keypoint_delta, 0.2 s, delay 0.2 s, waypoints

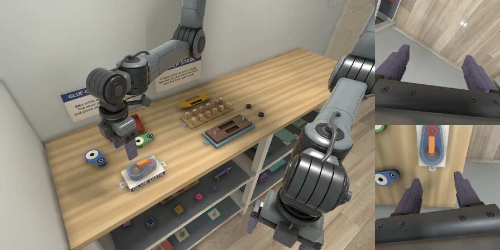R -183 461 423, 0 100 0, 74 0 -67, 57. L 183 482 184, 0 100 0, 86 0 -50, 94. Base. Camera 635, -1 66 75, 100 1 0

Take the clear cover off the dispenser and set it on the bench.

R523544526522499497479499503 L500500500 B500500500
